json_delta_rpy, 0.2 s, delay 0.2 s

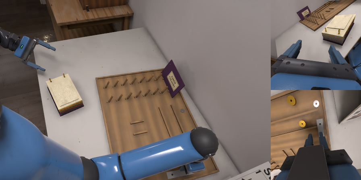R 369 -519 73, 6 -6 -100, -77 -63 -1, 25. L 494 191 82, 26 -89 -37, -87 -5 -49, 94. Base. Camera 92 -386 758, 56 19 -81, 46 -88 11

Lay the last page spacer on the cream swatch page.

{"right": {"position": {"x": -4.7, "y": 1.4, "z": -2.7}, "rotation": {"roll": 0.0, "pitch": 0.0, "yaw": -0.3}}}
